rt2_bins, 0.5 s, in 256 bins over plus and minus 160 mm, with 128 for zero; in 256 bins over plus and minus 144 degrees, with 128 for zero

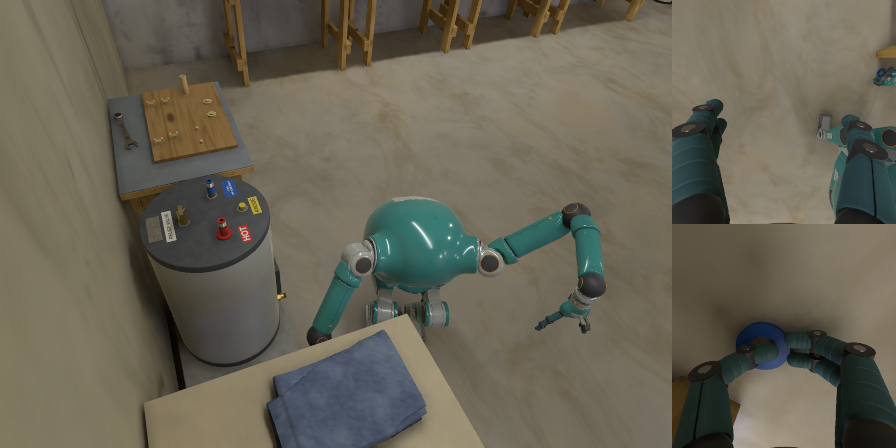R 410 -195 3, 1 0 -100, -91 42 -1, 6, tips 0 -14 129, 12 9 131, -12 10 131. L 424 427 672, 0 1 -100, 0 -100 -1, 126, tips 0 75 145, 12 -74 147, -12 -74 147. Base. Camera 1218 -380 2001, -69 4 -73, 2 100 3

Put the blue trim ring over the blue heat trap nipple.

0 128 128 141 128 128 128 255 128 128 128 128 128 128 128 128 128 128 128 128 128 128 128 0 128 128 128 128 128 128 128 128 128 128 128 128
